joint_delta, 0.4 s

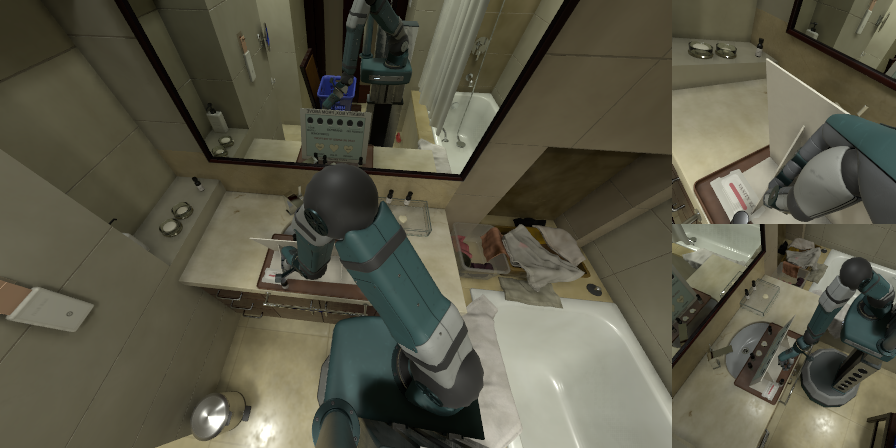R joints -54 41 130 -33 35, 318 416 999, -18 34 -92, 89 46 0, 0, tips 15 40 125, 17 52 126, 6 43 72. Torso joints 813. Base. Head 8 55. Camera 11 183 1754, 57 8 -82, 14 -99 0

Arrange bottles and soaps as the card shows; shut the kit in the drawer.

R459510449555403535t500469500i499529500m500500502 B500500500 E500500
